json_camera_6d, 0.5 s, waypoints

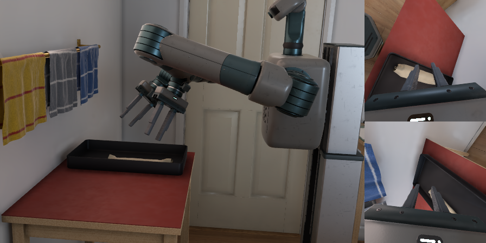R -225 -8 1676, -67 73 -18, 67 69 29, 40. L -105 47 1487, -44 89 -13, -73 -43 -53, 40. Base. Camera 539, 3 -97 -23
{"right": {"position": [-0.225, -0.008, 1.676], "rotation": [-0.330, -0.070, 0.942, 0.670, 0.685, 0.286], "gripper": 0.040}, "left": {"position": [-0.105, 0.047, 1.487], "rotation": [0.528, 0.138, -0.838, -0.729, -0.432, -0.531], "gripper": 0.040}, "base": [0.000, 0.000, 0.000]}

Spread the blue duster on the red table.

{"right": {"position": [-0.228, -0.030, 1.682], "rotation": [-0.232, -0.144, 0.962, 0.533, 0.809, 0.249], "gripper": 0.042}, "left": {"position": [-0.134, 0.021, 1.501], "rotation": [0.376, 0.217, -0.901, -0.643, -0.639, -0.422], "gripper": 0.043}, "base": [0.000, 0.000, 0.000]}
